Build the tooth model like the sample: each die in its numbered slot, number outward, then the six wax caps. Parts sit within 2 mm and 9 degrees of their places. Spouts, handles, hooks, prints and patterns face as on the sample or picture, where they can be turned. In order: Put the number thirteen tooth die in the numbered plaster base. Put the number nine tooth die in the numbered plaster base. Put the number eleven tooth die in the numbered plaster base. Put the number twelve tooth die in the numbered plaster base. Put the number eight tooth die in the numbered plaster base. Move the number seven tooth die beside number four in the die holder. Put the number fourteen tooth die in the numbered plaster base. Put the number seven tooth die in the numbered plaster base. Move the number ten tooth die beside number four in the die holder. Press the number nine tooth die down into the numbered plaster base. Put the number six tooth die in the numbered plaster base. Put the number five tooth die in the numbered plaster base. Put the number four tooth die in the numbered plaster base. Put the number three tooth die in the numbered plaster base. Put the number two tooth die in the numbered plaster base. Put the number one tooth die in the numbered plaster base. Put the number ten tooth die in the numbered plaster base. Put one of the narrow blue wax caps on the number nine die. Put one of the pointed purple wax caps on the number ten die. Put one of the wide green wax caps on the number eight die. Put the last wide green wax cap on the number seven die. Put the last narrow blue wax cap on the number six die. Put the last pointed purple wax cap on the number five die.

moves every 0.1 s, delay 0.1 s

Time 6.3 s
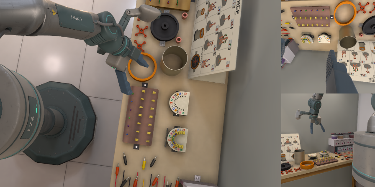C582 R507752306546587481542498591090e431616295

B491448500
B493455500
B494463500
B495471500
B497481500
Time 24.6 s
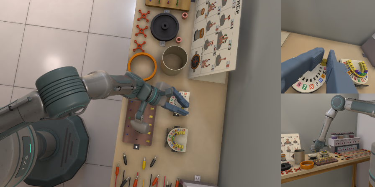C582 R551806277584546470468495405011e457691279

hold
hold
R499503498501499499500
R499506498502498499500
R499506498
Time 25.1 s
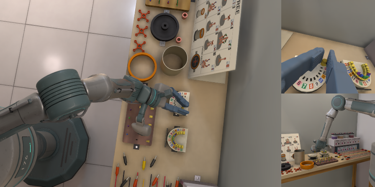C582 R551807278585546473472495404011e458691278

R499503499
R498501500
R498501500
R499501499
R499501499
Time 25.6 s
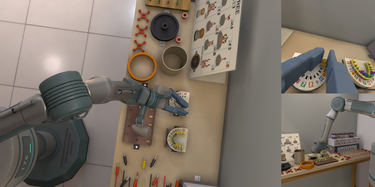C582 R551810278585546475473497404011e458694277

R499501499
hold
hold
hold
R499499499500500500504
hold
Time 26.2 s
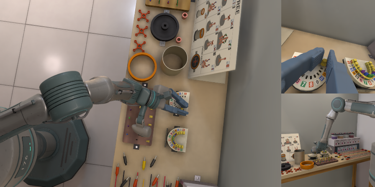C582 R551810278585546475473497404011e458694277

hold
R498497498
R498494497500500501500
R499490497499500502500
R499488498498501505500
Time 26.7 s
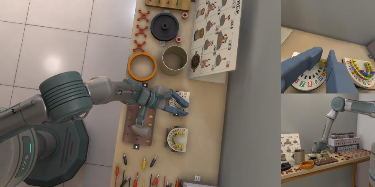C582 R551809277585547475473496404015e458693277

R498488498497501509500
R496490496497501511500
R494495492497501511500
R495499491498501508500
R497501494499501504500
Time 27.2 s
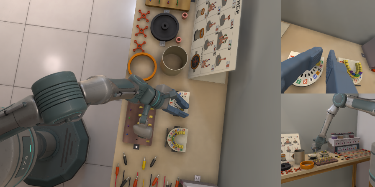C582 R550805275576558470473486405015e456685275

R498503497
R498504498
R498506499
R498507499
R498506499
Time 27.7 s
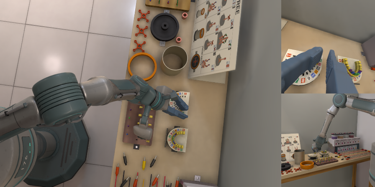C582 R550807274574559470473485405015e457686275

hold
hold
R498505499
R498506499
hold
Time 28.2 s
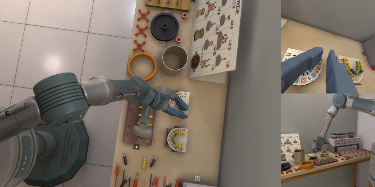C582 R550808274575559470473486405014e457687275

hold
R498502498
R498497498
R496495497500506501500
R494493497500512501500
R490492498500516501500
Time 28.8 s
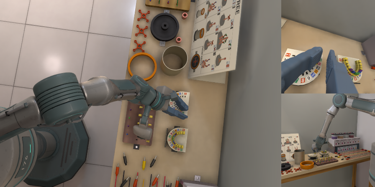C582 R549807273573560467470486406015e457686275

R487493499501517501500
R483494499501518501500
R480495500501518502500
R477497500501518502500
R476498501501518501500
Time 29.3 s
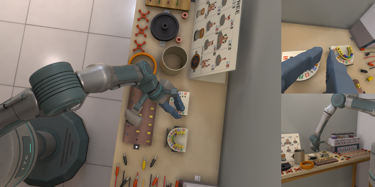C582 R542805273558562447442485420015e454687282

R474499501501519501500
R472500502501519502500
R472502503501518502500
R472502502501518501500
R471503502501518501500
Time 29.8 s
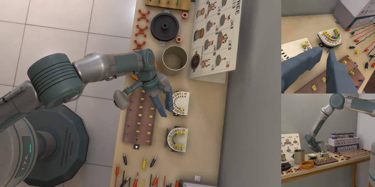C582 R529805275535564432419485444015e452690287

R472504503501518502500
R473506503500518502500
R475506503500518502500
R476507503501518502500
R478508502501518501500
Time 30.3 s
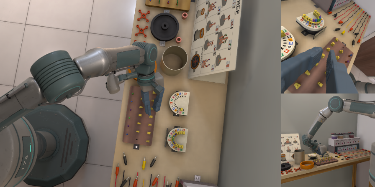C582 R515808276509566425405483474015e452697290

R481509501501518501500
R485510501501518501500
R489510501501516501500
R492509501501514501500
R495504500501508501500
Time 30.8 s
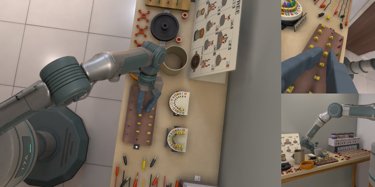C582 R506814278483567427402481506015e455707289

hold
hold
R499499499500500500500
hold
hold
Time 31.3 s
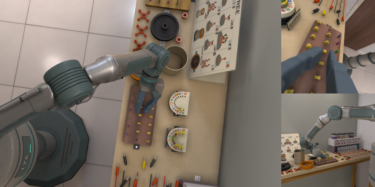C582 R505815278477567429403480513015e456710288

R499503499
R499507498
R499508498
R499506499
R499504499
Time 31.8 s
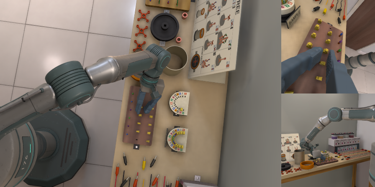C582 R505818278477567429403479513015e457713288

R499503499
hold
hold
hold
R499501499500500499494
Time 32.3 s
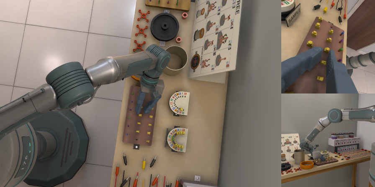C582 R505820278477567429403479513015e457715288

hold
hold
hold
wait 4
R499499499
R499495499
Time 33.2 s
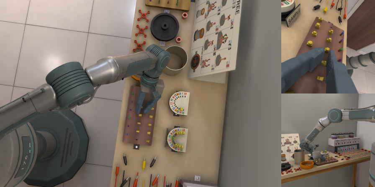C582 R505820278477566429403480513011e456715288

R499491498
R499487498
R501485499500497500500
R505482499500494500500
R513480499500491500500
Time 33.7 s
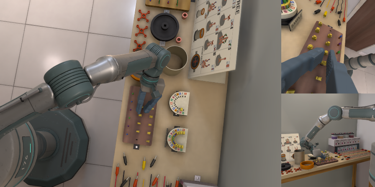C582 R506815278479567428403480510011e456710288

R522479499500488500500
R533481500500486500500
R541483501500486499500
R544487500499486499500
R544492500499485499500
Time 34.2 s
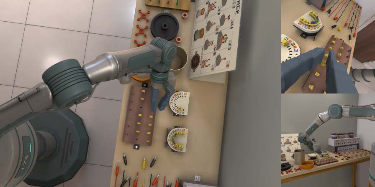C582 R523805279496567426403480487011e456708288

R539497500499486499500
R532501500500487499500
R522505500500487499500
R513506500499488499500
R505504500499492499500
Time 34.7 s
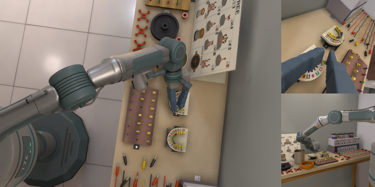C582 R541806279515566427409480464011e457718286

hold
hold
R498499499501500500500
hold
R498499498
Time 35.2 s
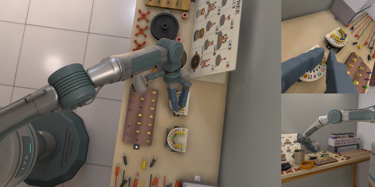C582 R542807280518566427411481460011e457717287

R498502498501500501500
R498505499501500502500
R498505499
R499503499
R499501499
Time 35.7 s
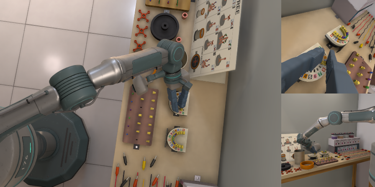C582 R542809280517567428411479460011e457719286

R498501499
R498501499
R498502499
hold
hold
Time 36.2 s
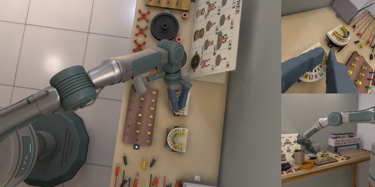C582 R542810280517567428411479460011e457721286

hold
R498499498500500500504
hold
hold
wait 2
R498496498
